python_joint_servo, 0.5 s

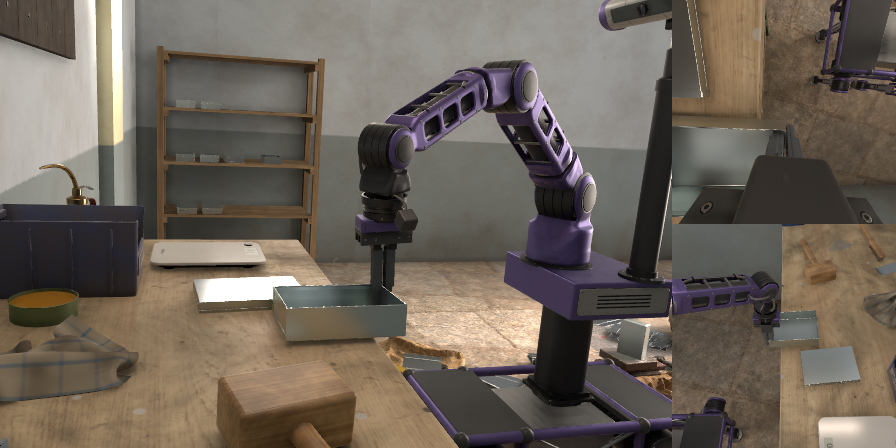R joints -29 48 3 66 -3 72 123, 540 304 24, -7 -6 -100, -100 1 7, 5. Torso joints 58. Camera 838 1155 317, -24 -95 -19, -97 24 6
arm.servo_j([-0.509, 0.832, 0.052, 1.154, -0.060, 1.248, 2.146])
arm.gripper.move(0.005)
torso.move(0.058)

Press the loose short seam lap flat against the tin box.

arm.servo_j([-0.496, 0.751, 0.061, 1.305, -0.045, 1.087, 2.136])
arm.gripper.move(0.000)
